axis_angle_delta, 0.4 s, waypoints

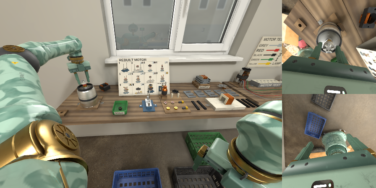R 411 13 123, 1 0 -100, 0 -100 0, 110. L 300 759 178, -2 0 -100, 100 4 -2, 44. Base. Head 50 32. Camera 198 69 454, 54 65 -53, 77 -64 0

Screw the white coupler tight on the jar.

right position: 0.0 0.0 0.0
left position: -0.1 0.0 0.0; rotation: 0.02 0.00 1.00 52.0
base: 0.0 0.0 0.0
